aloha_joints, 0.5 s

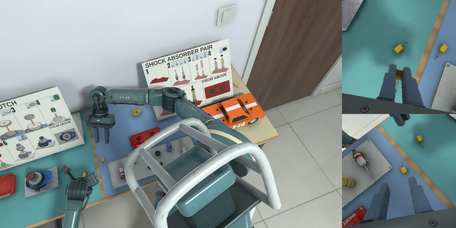R joints 69 28 -65 61 -78 89 -83, 543 -121 903, -22 54 -81, 93 38 0, 32. L joints 52 28 -64 103 -139 78 36, 511 50 858, 43 -23 -87, -48 -88 0, 11. Torso joints 381. Base. Camera 17 101 1832, 30 -44 -85, -86 -50 -5
[0.908, 0.486, -1.126, 1.802, -2.421, 1.357, 0.627, 0.10, 1.201, 0.493, -1.130, 1.072, -1.358, 1.555, -1.448, 0.30, 0.381, 0.000, 0.000, 0.000]

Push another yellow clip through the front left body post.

[0.908, 0.487, -1.125, 1.802, -2.420, 1.355, 0.626, 0.00, 1.239, 0.374, -1.159, 0.858, -1.372, 1.629, -1.648, 0.30, 0.381, 0.000, 0.000, 0.000]
